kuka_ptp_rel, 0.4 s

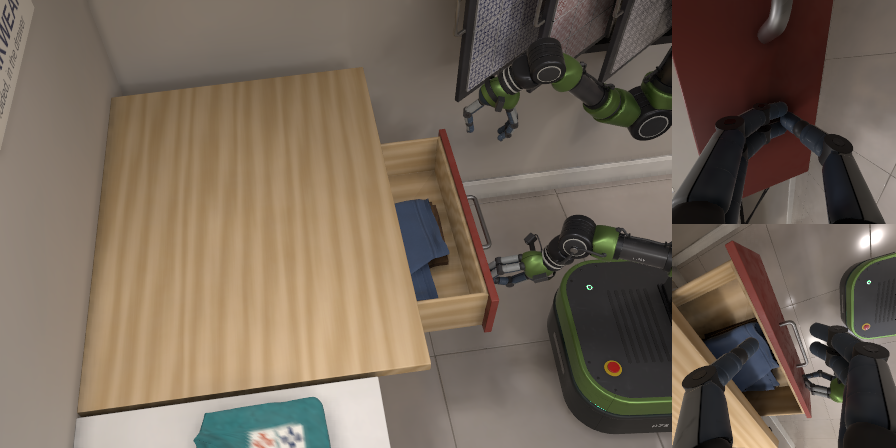R joints -7 5 127 -12 -85 -168, 529 -196 258, 13 -2 -99, -98 16 -14, 56, tips 0 -37 146, 12 36 147, -12 36 147. L joints -24 -9 96 -10 -63 24, 542 87 46, 91 -3 -42, -42 1 -91, 0, tips 0 5 144, 12 -5 146, -12 -3 145. Torso joints 531. Base. Camera 856 994 1453, 3 -61 -79, -100 2 -5

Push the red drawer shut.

R: GRIP(56.0)
L: PTP_REL {A1 2.75, A2 5.01, A3 -5.08, A4 1.20, A5 0.49, A6 -3.02}
